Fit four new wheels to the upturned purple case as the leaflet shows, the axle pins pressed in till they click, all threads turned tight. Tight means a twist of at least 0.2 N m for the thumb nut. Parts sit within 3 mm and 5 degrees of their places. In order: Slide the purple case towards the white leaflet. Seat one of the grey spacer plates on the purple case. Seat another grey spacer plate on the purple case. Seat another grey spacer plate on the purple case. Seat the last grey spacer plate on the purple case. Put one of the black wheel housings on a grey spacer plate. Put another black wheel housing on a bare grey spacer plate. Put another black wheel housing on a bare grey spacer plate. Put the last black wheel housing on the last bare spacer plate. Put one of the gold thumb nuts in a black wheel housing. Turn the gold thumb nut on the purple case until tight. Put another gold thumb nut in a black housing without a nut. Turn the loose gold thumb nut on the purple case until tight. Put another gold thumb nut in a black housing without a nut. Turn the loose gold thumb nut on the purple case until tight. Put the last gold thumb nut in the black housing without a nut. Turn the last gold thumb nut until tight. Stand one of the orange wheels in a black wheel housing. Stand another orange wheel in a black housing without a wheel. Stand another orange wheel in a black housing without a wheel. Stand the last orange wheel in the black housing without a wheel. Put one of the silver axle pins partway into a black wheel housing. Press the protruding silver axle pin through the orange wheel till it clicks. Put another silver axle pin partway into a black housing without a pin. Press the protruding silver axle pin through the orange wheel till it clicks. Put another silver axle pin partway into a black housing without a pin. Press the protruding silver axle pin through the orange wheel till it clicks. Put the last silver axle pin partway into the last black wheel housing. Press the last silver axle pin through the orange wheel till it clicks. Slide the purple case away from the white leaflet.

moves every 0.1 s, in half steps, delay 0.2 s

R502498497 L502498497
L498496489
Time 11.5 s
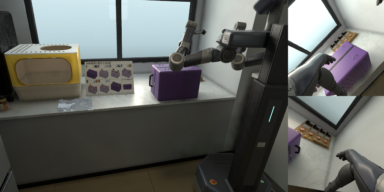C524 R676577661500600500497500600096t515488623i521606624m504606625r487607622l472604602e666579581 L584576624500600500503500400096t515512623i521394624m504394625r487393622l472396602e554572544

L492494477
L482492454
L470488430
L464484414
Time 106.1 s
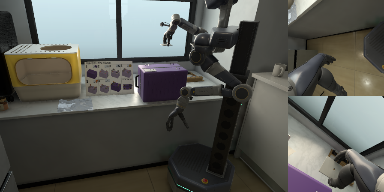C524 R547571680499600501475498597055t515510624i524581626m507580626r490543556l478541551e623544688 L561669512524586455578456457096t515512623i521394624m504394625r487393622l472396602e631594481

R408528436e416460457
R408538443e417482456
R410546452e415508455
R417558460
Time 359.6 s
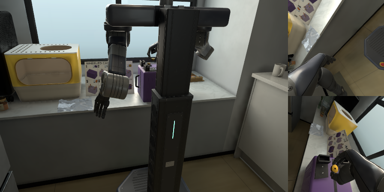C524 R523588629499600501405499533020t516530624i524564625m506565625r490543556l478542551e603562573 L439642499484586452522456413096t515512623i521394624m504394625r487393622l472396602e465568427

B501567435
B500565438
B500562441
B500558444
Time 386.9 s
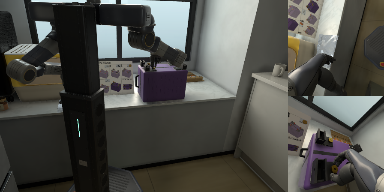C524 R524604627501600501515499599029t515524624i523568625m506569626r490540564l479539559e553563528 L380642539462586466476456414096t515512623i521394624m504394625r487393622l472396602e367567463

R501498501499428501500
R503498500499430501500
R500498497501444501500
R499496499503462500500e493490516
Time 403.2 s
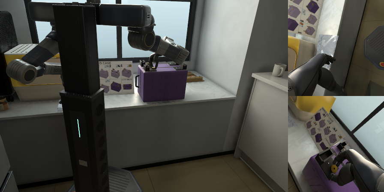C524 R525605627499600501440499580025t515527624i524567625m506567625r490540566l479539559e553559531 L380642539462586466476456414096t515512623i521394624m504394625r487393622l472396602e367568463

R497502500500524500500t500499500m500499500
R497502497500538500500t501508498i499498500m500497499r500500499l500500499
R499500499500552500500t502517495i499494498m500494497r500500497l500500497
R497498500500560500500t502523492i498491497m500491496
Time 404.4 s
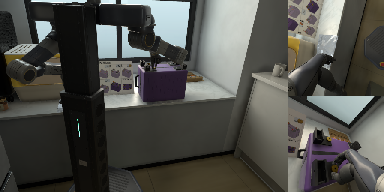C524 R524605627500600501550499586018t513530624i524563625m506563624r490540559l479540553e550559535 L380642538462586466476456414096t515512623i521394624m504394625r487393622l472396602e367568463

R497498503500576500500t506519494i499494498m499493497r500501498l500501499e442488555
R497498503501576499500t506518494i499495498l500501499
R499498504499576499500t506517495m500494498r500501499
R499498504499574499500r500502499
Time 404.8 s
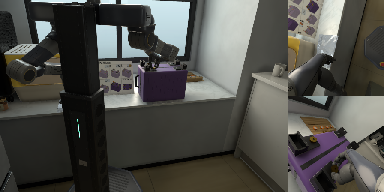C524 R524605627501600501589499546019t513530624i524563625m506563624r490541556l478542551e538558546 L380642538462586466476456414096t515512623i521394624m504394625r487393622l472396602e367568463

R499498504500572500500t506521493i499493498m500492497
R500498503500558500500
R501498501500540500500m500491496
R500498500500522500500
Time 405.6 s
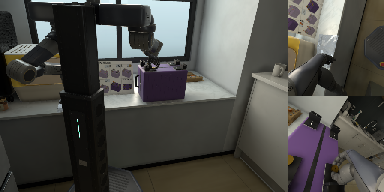C524 R524605628501600500599499487019t513530624i523564625m506564625r490543556l478542551e519553556 L380642539462586466476456414096t515512623i521394624m504394625r487393622l472396602e367568463

R504490501500492500500t500499500i500501500m500501500
R504488501500482500500t500498500i500502500m500502500e527496492
R503488500500460500500t500498500i500504500m500503500e553504479
R501492496499436501500i500502500
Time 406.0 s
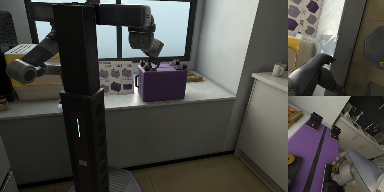C524 R524604628502600500600498494023t513527624i523565625m506566625r490543556l478542551e522553555 L380642539462586466476456414096t515512623i521394624m504394625r487393622l472396602e367568463

R501498493499422501500
R501500493499414501500
R500502494500410500500e578514439
R499504496500408500500
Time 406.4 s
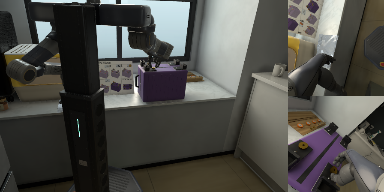C524 R524603628501600500588499547026t513526624i523567624m506568625r490543556l478542551e538557546 L380642539462586466476456414096t515512623i521394624m504394625r487393622l472396602e367568463

R497506494499410501500
R499504496500410503500e553506442
R500502497501412501500t501500500i500501500r500498504l501498502
R503498497501414501500t501499500m500501500l500499503
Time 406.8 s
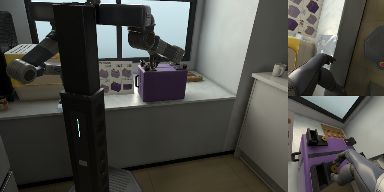C524 R524605627501600500531499595026t513526624i523567624m506568625r490543556l478542551e551559533 L380642539462586466476456414096t515512623i521394624m504394625r487393622l472396602e367567463

R500498497500420503500r500499503l500499502
R503498500501424501500t501499500r500500502l500500502
R503498500501428501500r500500502e501494504
R501498499501432501500i500501500l500500502
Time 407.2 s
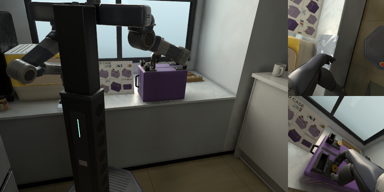C524 R524605627500600501478499598028t514525624i524568625m506569625r490541560l478541554e556559528 L380642539462586466476456414096t515512623i521394624m504394625r487393622l472396602e367567463

R500496500501446501500i500500501r500500502
R499498499500462500500r500500502l500500502
R499498499500480500500r500499503
Ri500501500r500499503l500500502
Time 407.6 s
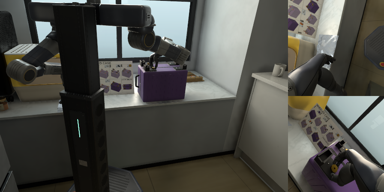C524 R524605627499600501440499580028t515525624i524568625m506569625r490541563l478540556e554558531 L380642539462586466476456414096t515512623i521394624m504394625r487393622l472396602e367568463

Ri500501500r500500502
R500500497500500500500r500500502l501499502
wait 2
R499500499500502500500t500503501i500495500m500497501l500499501
R499500499500504500500m500496501
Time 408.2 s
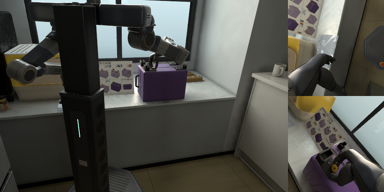C524 R525605627499600501439499579029t515525624i524569625m506569625r490540566l479540559e553558531 L380642539462586466476456414096t515512623i521394624m504394625r487393622l472396602e367568463

R499500499500512500500t500504500i500495500m500495500
R500500497500524500500t501503499i500498499m500499499
R500500497500538500500t501511497i499495498m500496498r500500498l501501498
R500500497501552499500t502518494i499491497m500492496r500500497e515492484
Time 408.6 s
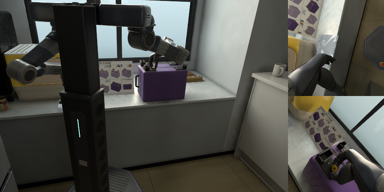C524 R524605627499600501445499583023t514528625i524565626m506565626r490540566l478539560e554559530 L380642539462586466476456414096t515512623i521394624m504394625r487393622l472396602e367568463

R499500499501560499500t503520493i498490497m500490496l501500497
R499498499500562500500t503520493i498489497m500490496r500500497l500500497
R497498500500564500500r500500497
R497500500500566500500i498488497r500500497l500500498
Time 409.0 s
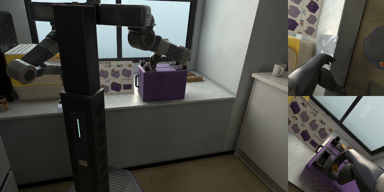C524 R524605627500600501481499598019t514531623i524564625m506564625r490540563l479539557e556558528 L380642538462586466476456414096t515512623i521394624m504394625r487393622l472396602e367567463

R497498500500570500500i498489497r500500497l501501498e481496529
R499500501500574500500
R499500501500576500500t503519494i499490497m499491497r500501497l500501498
R500500500500576500500t504519494i499491497m500493497l500500498e454496550
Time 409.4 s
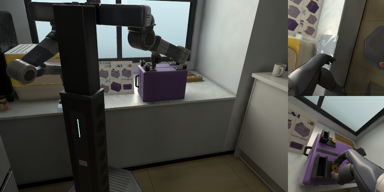C524 R524605627500600501531499595019t514530624i524563625m506564624r491540560l479540554e552558533 L380642539462586466476456414096t515512623i521394624m504394625r487393622l472396602e367568463

R499500501499576499500t504518495i499492498m500493498r499501498l500500498
R499500501497576500500t504516496i498493498m500494498l500501499
R499500501499576501500i498494498r499501499
R500500500500576500500t505515496i499495498m500495498l500501499e430484552
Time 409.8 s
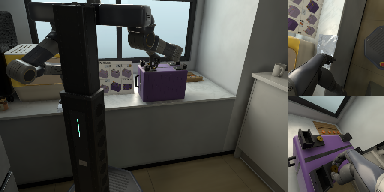C524 R524605628501600501577499564019t513529624i524562625m506564625r490541557l479541552e542557543 L380642538462586466476456414096t515512623i521394624m504394625r487393622l472396602e367568463

R500500500500576500500t505514496r500502499
R500500500500572500500t505513496m500496498
R500500500499558499500t505514496
R500500500500540500500t505515496m500494498
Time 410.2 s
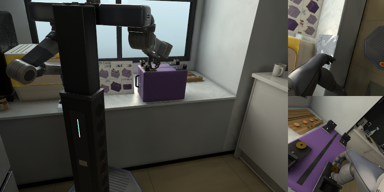C524 R524605628501600501599499513019t513529624i524562625m506564625r490543556l478542551e526554553 L380642539462586466476456414096t515512623i521394624m504394625r487393622l472396602e367568463

R500500500499522501500t506518495i498493498m500493498
Rt506519494i498492498m500492497
Rt506520494i498491498m500491497
Rt506519494
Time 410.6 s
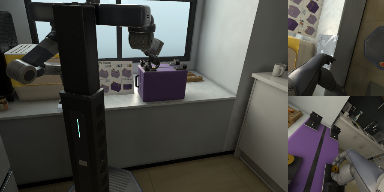C524 R524605628502600499599498487019t513530624i524563625m506564625r490543556l478542551e519552557 L380642539462586466476456414096t515512623i521394624m504394625r487393622l472396602e367568463

R500500500t505514496i499493498m500493498
R500498500501498501500t501505499i500498499m500498499
R501496501501496501500t500499500i500501500m500501500
R503492500499492501500t500498500i500502500m500502500
R503490500499482501500t501498500i500504500m500503500
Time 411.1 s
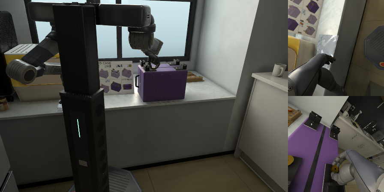C524 R524605628502600500599498488021t513528624i524563625m506565625r490543556l478542551e520552556 L380642539462586466476456414096t515512623i521394624m504394625r487393622l472396602e367568463

R501492499500460500500t501498500m500503500e552508478
R501496496500438500500m500502500e574516463
R500498492499422501500
R500500492499412501500e585518443
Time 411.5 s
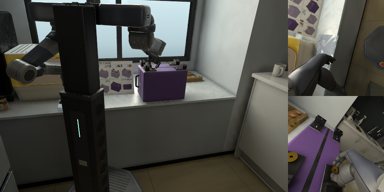C524 R524603629502600500599498517027t514525624i524567625m506568626r490543556l478542551e530553552 L380642539462586466476456414096t515512623i521394624m504394625r487393622l472396602e367568463

R499502496500410503500
R497506494500410503500i500501500r500499502l500499501e570512439
R499504496500410500500
R499502496501410501500r500498503l500499503
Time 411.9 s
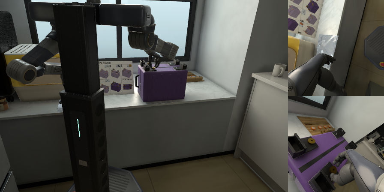C524 R524604628501600500573499568028t514525624i524567625m506569626r490543556l478542551e546557539 L380642539462586466476456414096t515512623i521394624m504394625r487393622l472396602e367567463

R499502496500412503500t501500500r500497504e541502451
R501500499501414501500r500499506l501499506
R503498500501420501500r500500505l501499504
R500496500500426503500l500500503
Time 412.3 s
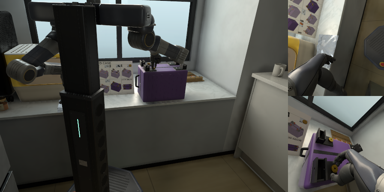C524 R524605627501600500515500599029t514525624i524568625m506569626r490540560l478540554e555558529 L380642538462586466476456414096t515512623i521394624m504394625r487393622l472396602e367568463

R500496500501428501500r500500502l500500502
R500498500501432501500r500500502
R501498499500446500500e488496519
R501498499500462500500l500500501
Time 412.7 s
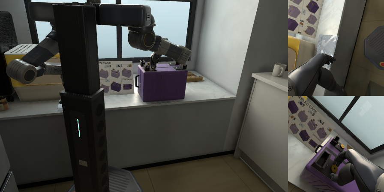C524 R524605627500600501460499592029t515525624i524568625m506569626r490540565l478540558e555558529 L380642539462586466476456414096t515512623i521394624m504394625r487393622l472396602e367568463

R499498499500480500500
hold
hold
R500498497500500500500
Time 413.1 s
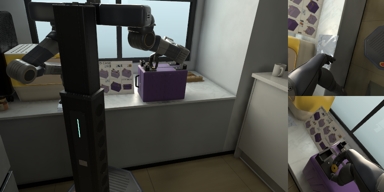C524 R524604627499600501439499579029t515525624i524568625m506569626r490540566l478540559e554557532 L380642539462586466476456414096t515512623i521394624m504394625r487393622l472396602e367568463

hold
Rt500504500i500496500m500495500
R501502499t500505500i500495500
R501502499500504500500
R499502499500514500500t501503499i500498499m500498499
R500504497500524500500t501512496i499495498m500494497r500500497l501500498
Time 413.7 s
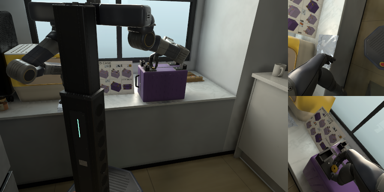C524 R524605627499600501439499580023t515528624i524566626m506565626r490540566l478540559e554557532 L380642539462586466476456414096t515512623i521394624m504394625r487393622l472396602e367568463

R500504497500538500500t502520493i498491497m500491496
R499502499500552500500t503521493m499491496r500500497l501500497e515492484
R499500499501560499500i499490497m499490496r500500497
R499500499501562499500i499490497r500500497l500500498
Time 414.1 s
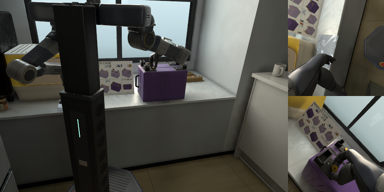C524 R524605627499600501464499593019t514530623i523564625m506564625r490540563l479540557e556557529 L380642538462586466476456414096t515512623i521394624m504394625r487393622l472396602e367568463

R497500500500564500500r500500497l500500498
R497500500500566500500r500500497l500501498
R497500500500570500500e481496529
R499500501500574500500r500501497l500501498
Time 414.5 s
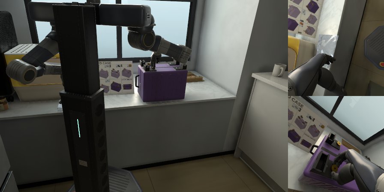C524 R524605627500600501505499600019t514530623i524564625m506564625r490540560l479540555e556557529 L380642538462586466476456414096t515512623i521394624m504394625r487393622l472396602e367568463

R499500501500576500500
R499500501500576500500e453498549
R499502501500576500500r499501499l500501498
R499502501499576499500
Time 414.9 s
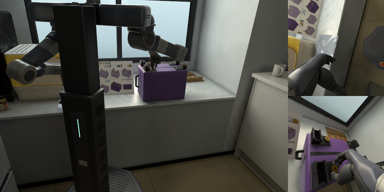C524 R524605627500600501556499583019t514530623i524563625m506563624r490541557l478541552e548556538 L380642538462586466476456414096t515512623i521394624m504394625r487393622l472396602e367568463

R499500501497576500500t505521493r500501499e433488555
R500500503499576501500
R500500503500576500500
R500500503500572500500
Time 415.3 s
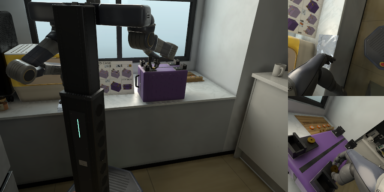C524 R524605628501600500592499539018t513530623i524563624m506563624r490542556l478542551e535555549 L380642539462586466476456414096t515512623i521394624m504394625r487393622l472396602e367568463

R501500501500558500500
R500502500500540500500t508521493i498493498m500491497r499501500
R500500500500520500500
hold
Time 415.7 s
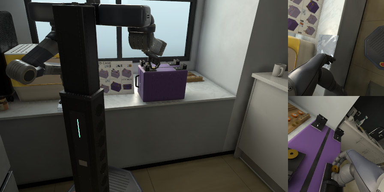C524 R524605628501600500600499493018t512530623i524562624m506564625r490542556l478542551e520552556 L380642539462586466476456414096t515512623i521394624m504394625r487393622l472396602e367568463

Rt507520494
hold
Rt504514496i499494498m500494498
R501500501t501505499i500498500m500498500
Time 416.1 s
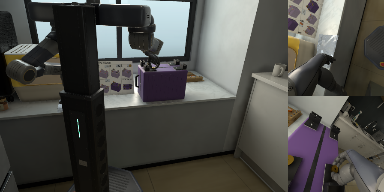C524 R524605628502600500599498487019t514530624i523563625m505564625r490543556l478542551e519551557 L380642538462586466476456414096t515512623i521394624m504394625r487393622l472396602e367568463

R501498501500498503500t500499500i500501500m500501500
R501494501500492503500t500498500i500502500m500502500
R503492500499482501500t501497500i500503500m500503500e527496490
R501492499499460501500e552504478
R501494496500436500500e574514466
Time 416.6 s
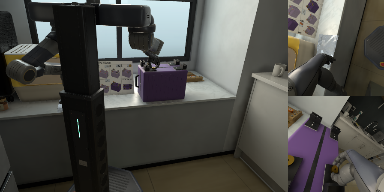C524 R524604629501600500600499491024t513527624i523565625m505566625r490543556l478542551e522551556 L380642539462586466476456414096t515512623i521394624m504394625r487393622l472396602e367568463

R500498494500420500500m500501500r500499502l500499501
R500498494500414500500i500501500r500498503l500499503
R498502493500410503500l501498502e579512440
R497504494500410503500r500500502l501500501
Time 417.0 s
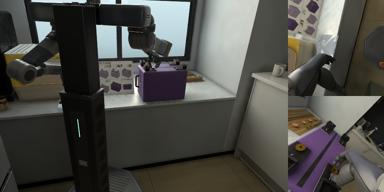C524 R524603628502600500592498540027t514525624i523567625m505568626r490542557l478541551e539555546 L380642539462586466476456414096t515512623i521394624m504394625r487393622l472396602e367568463

R499504496500410500500l501500501
R499504496500410500500t501500500m501501500r500500502l501499502e551504444
R500502497501412501500i500501500r500501503l501498503
R501498499500416503500r500501503l501498503
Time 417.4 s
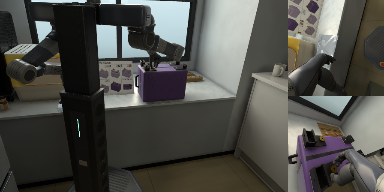C524 R524604628501600500546499589028t514525624i523568625m505568626r490541560l479541554e552556534 L380642539462586466476456414096t515512623i521394624m504394625r487393622l472396602e367567463

R501496499500420503500r500500502l500500502
R503496500501424501500r500500502l500500502
R503498500501428501500
R500498500501432501500r500500502l500500502
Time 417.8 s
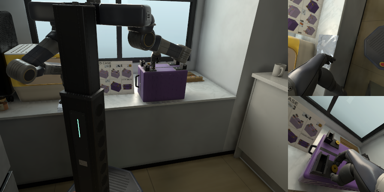C524 R524605627501600501478500598029t515525624i523568625m506569626r490542563l479539557e557557528 L380642539462586466476456414096t515512623i521394624m504394625r487393622l472396602e367567463

R499498499501444501500r500499501e489496517
R499498499501462501500r500499501
R500496500500480500500
Rr500499501
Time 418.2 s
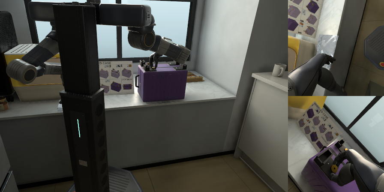C524 R524605627499600501441498581029t515525624i523568625m506569626r490541565l478539559e555556531 L380642539462586466476456414096t515512623i521394624m504394625r487393622l472396602e367568463

hold
R500500497
Rt500503500i501497500m500495499
R500500497500502500500t500504500i501496500
R499502499500504500500i500496500m500495500
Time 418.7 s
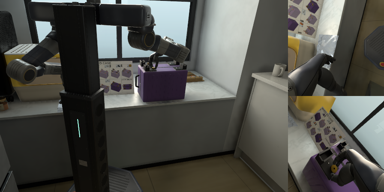C524 R525604627499600501439499579029t515525624i523568625m506569626r490540566l478539559e554556532 L380642539462586466476456414096t515512623i521394624m504394625r487393622l472396602e367567463

R499502499500512500500t500503500i500501500m500501500
R499502499500524500500t501506499i499497499m500497499r500500499
R499502499500540500500t502515496i499493498m500493497r500500497l501501498
R497500497500552500500t503519494i499490497m499491496
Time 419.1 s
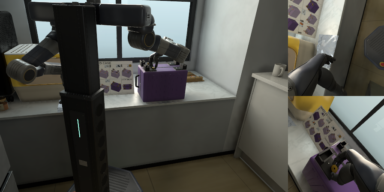C524 R524605628499600501445499583023t515528624i524566625m506566625r490540566l478539559e555557530 L380642539462586466476456414096t515512623i521394624m504394625r487393622l472396602e367567463

R496500499500558500500t503520493m499491496r500500497l501501497
R496500499500562500500r500500497e506488500
R494498500500564500500t504520493i498489497m500491497l500500498
R494498500501566499500r500500497l500500498
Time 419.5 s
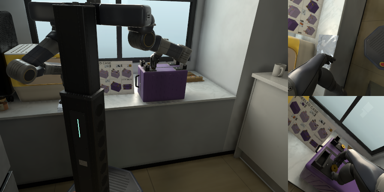C524 R525605627500600501481499598018t513530623i524564625m506563624r490540563l479540556e557555528 L380642538462586466476456414096t515512623i521394624m504394625r487393622l472396602e367568463

R496500501501570499500l500500498
R496500501500574500500e470496540
R496500501500576500500t506521493i498490497m500492497r500501497l500501498
R494500503500576500500
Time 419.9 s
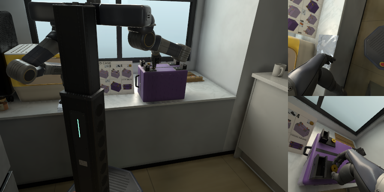C524 R524605627500600501531499595018t513530623i524564625m506562624r490540560l479540554e553555533 L380642538462586466476456414096t515512623i521394624m504394625r487393622l472396602e367568463

R496500504499576499500
R496500504499576499500t506520494i498491498m500493498r500501499l500501498e437490556
R496500504500576500500
R499500504500576500500
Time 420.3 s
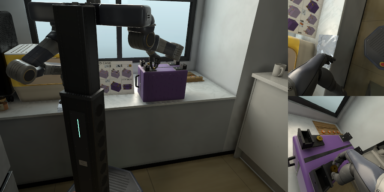C524 R524605627501600501577499563019t513529624i524563625m506562624r490541557l478541552e542555544 L380642538462586467476456414096t515512623i521394624m504394625r487393622l472396602e367568463

R499500504499574499500t507518495i499493498m500493497r499501499
R499500504499572499500t507517495i500495498m500494497
R499500501500558500500t507515496m500494498r500501499
R499500501500540500500i499497499m500494498
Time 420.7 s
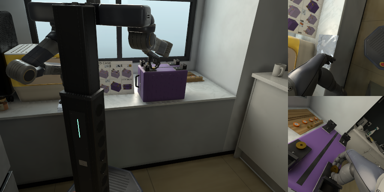C524 R524605628501600500599499513019t513529624i523562625m506563625r490542556l478542551e526552554 L380642538462586466476456414096t515512623i521394624m504394625r487393622l472396602e367568463

R499500501500520500500t506516496i499495499
Rt506517495i499494498m500492497
hold
R500500500500500503500
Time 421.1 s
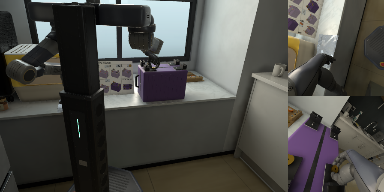C524 R524605628502600500599498487019t514530624i523563625m506564625r490543556l478542550e519551557 L380642538462586466476456414096t515512623i521394624m504394625r487393622l472396602e367568463

hold
Ri499493498
R499500501500500500500t504513496i499495498m500494497
R500498503t501504499i500498499m500498499
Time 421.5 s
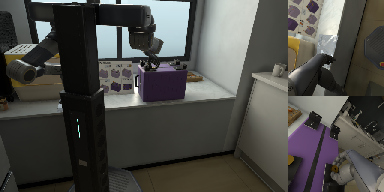C524 R524605628501600500599499487019t514530624i524563625m506564625r490543556l478542550e519551557 L380642538462586466476456414096t515512623i521394624m504394625r487393622l472396602e367568463

R501496501500496500500t500499500i500501500m500501500
R501492501500490500500t501498500i500502500m500502500e516490498
R503490500499482501500t501497500i500504500m500503500e528492491
R501490499499460501500i500502500
